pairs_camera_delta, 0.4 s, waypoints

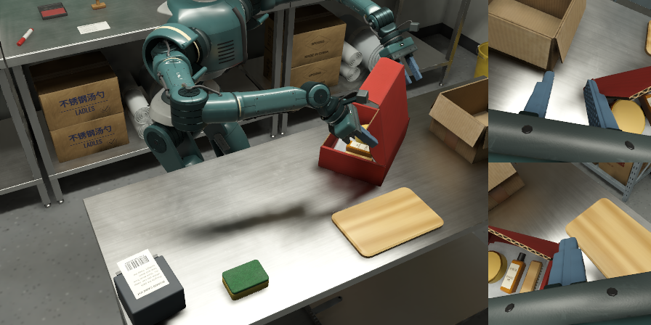R 325 -53 1294, 76 52 39, -5 65 -76, 0. L 521 -260 1571, 45 89 -4, -80 39 -45, 39. Base. Camera 994, 0 -76 -65

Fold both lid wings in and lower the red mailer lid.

R: position x=-11 y=-15 z=+26 rotation rx=+0.0 ry=+8.2 rz=+6.9 | L: position x=-33 y=+7 z=+2 rotation rx=+0.0 ry=-8.3 rz=-6.7 grip=+1 | base forward=+0 left=+0 turn_left=+0.0
